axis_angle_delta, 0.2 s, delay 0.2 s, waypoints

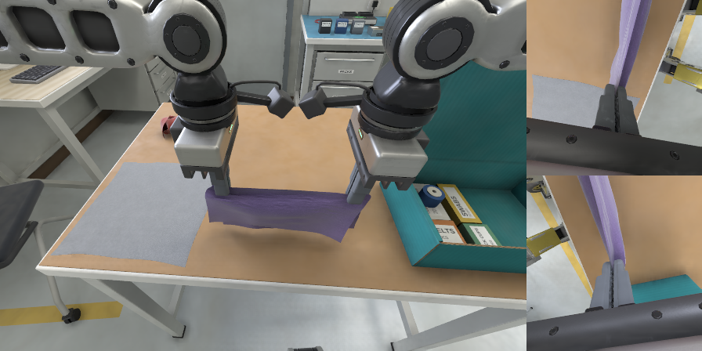R 327 -152 134, 0 0 -100, 99 -13 0, 2. L 354 47 133, 1 0 -100, -99 13 -1, 2. Base. Head -3 46. Camera 120 -4 392, 70 -4 -72, -5 -100 0

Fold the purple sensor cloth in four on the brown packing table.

right position: -2.6 0.3 0.0; rotation: -0.22 0.55 -0.80 0.4; gripper: 0.4
left position: -2.6 0.3 0.1; rotation: -0.27 0.90 -0.33 0.2; gripper: 0.6
base: 0.0 0.0 0.0
